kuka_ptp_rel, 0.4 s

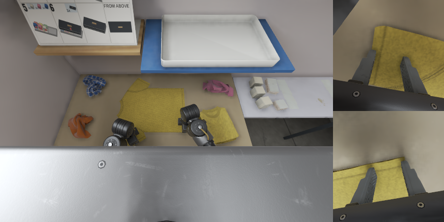R joints 0 3 -32 103 12 -101 -69, 364 -107 774, 0 0 -100, -100 0 0, 42. L joints -16 3 -14 117 -5 -100 -39, 292 191 774, 0 0 -100, 85 53 0, 42. Torso joints 845. Base. Head 0 64. Camera 110 0 1520, 44 0 -90, 0 -100 0

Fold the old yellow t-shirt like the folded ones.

R: PTP_REL {A1 0.12, A2 -0.06, A3 0.05, A4 0.10, A5 -0.01, A6 -0.42, A7 -0.02}
R: GRIP(39.2)
L: PTP_REL {A1 0.16, A2 -0.36, A3 0.33, A4 0.05, A5 0.08, A6 -0.71, A7 -0.48}
L: GRIP(39.3)
